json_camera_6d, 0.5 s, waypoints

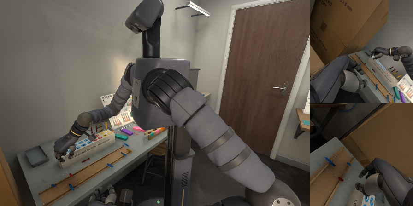R -438 275 702, -24 83 50, -66 25 -71, 6, tips 15 32 124, 15 61 126, 6 44 74, -10 40 66, -22 39 60. L -177 305 503, -19 -8 98, 98 -10 18, 6, tips 15 -32 125, 15 -62 125, 7 -44 74, -10 -40 66, -21 -39 59. Base. Camera 603, 1 -95 -32
{"right": {"position": [-0.438, 0.275, 0.702], "rotation": [0.717, 0.499, -0.487, -0.656, 0.246, -0.713], "gripper": 0.006, "thumb": [0.015, 0.032, 0.124], "index": [0.015, 0.061, 0.126], "middle": [0.006, 0.044, 0.074], "ring": [-0.010, 0.040, 0.066], "little": [-0.022, 0.039, 0.060]}, "left": {"position": [-0.177, 0.305, 0.503], "rotation": [-0.085, -0.992, -0.097, 0.979, -0.101, 0.177], "gripper": 0.006, "thumb": [0.015, -0.032, 0.125], "index": [0.015, -0.062, 0.125], "middle": [0.007, -0.044, 0.074], "ring": [-0.010, -0.040, 0.066], "little": [-0.021, -0.039, 0.059]}, "base": [0.000, 0.000, 0.000]}

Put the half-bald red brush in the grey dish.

{"right": {"position": [-0.433, 0.286, 0.698], "rotation": [0.719, 0.485, -0.497, -0.656, 0.237, -0.717], "gripper": 0.006, "thumb": [0.015, 0.032, 0.124], "index": [0.015, 0.062, 0.126], "middle": [0.006, 0.043, 0.075], "ring": [-0.010, 0.040, 0.066], "little": [-0.021, 0.039, 0.060]}, "left": {"position": [-0.177, 0.305, 0.503], "rotation": [-0.085, -0.992, -0.097, 0.979, -0.101, 0.177], "gripper": 0.007, "thumb": [0.015, -0.032, 0.125], "index": [0.015, -0.063, 0.125], "middle": [0.007, -0.044, 0.073], "ring": [-0.010, -0.040, 0.066], "little": [-0.021, -0.039, 0.059]}, "base": [0.000, 0.000, 0.000]}
